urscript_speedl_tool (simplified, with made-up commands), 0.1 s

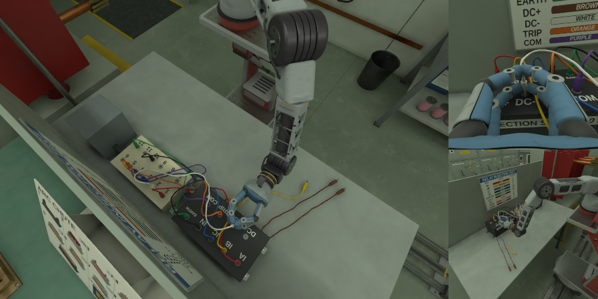R 39 685 112, -63 -1 -78, -77 6 63, 0, tips 18 -7 145, 18 2 145, -18 12 144, -18 -9 144. Base. Camera 830, 1 89 45, 100 -1 0

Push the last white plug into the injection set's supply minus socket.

speedl(in_tool([0.011, 0.000, -0.001, 0.00, 0.00, 0.00]), a=5)
rq_move(195)
set_thumb([0.002, -0.105, 0.020])
set_index([0.000, 0.141, 0.020])
set_middle([0.000, 0.122, 0.021])
set_ring([0.000, -0.122, 0.021])
set_base([0.000, 0.000, 0.00])
